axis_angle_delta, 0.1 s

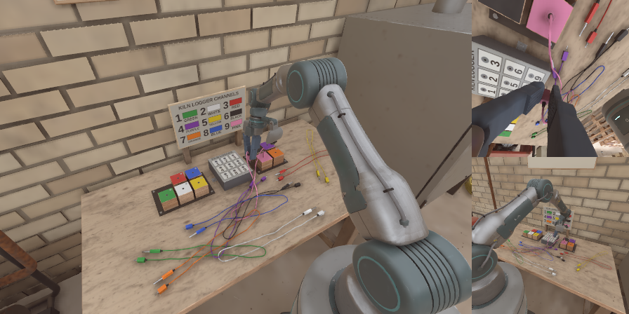R 647 -122 138, -20 27 -94, -98 -12 17, 12. Base. Camera 45 324 760, 66 -40 -64, -54 -84 -3

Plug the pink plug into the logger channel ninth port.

position: 1.8 0.9 -0.3; rotation: 0.79 -0.56 0.26 7.7; gripper: 0.0
base: 0.0 0.0 0.0
